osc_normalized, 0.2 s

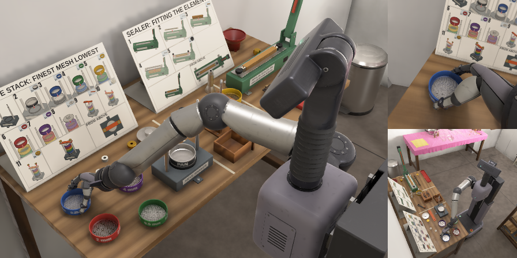R 618 170 25, 19 53 -83, 94 -34 0, 74, tips 13 -4 105, 20 83 105, 6 82 105, -9 34 53. Base. Camera -202 637 1054, 49 -58 -65, -76 -65 1

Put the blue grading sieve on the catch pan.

[-0.001, 0.000, 0.006, 0.000, 0.000, 0.000, -0.47, 0.000, 0.000, 0.000, 0.000, 0.000, 0.000, 0.000, 0.000, 0.000, 0.000, 0.000, -0.009, 0.000, 0.000, 0.000]
